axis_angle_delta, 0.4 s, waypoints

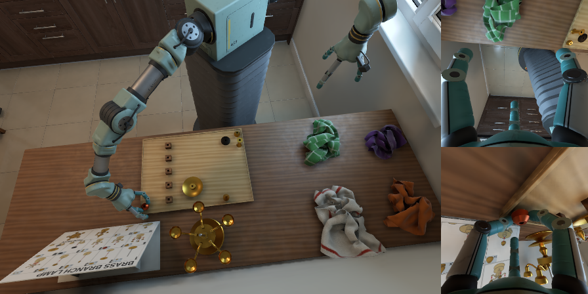R 290 -752 34, 50 16 -85, 41 82 40, 44, tips 0 -11 147, 29 18 147, -39 22 147. L 471 112 396, 0 0 -100, 0 -100 0, 142, tips 0 82 147, 71 -41 147, -71 -41 147. Base. Camera 623 -553 1010, -31 25 -92, 66 75 -2

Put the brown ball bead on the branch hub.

right position: 0.0 0.0 1.2; gripper: 2.9; thumb: 0.0 0.5 -0.2; index: -1.1 -1.0 -0.4; middle: 0.1 0.0 -0.1
left position: 0.0 0.0 0.0; rotation: -0.71 -0.69 0.14 0.1
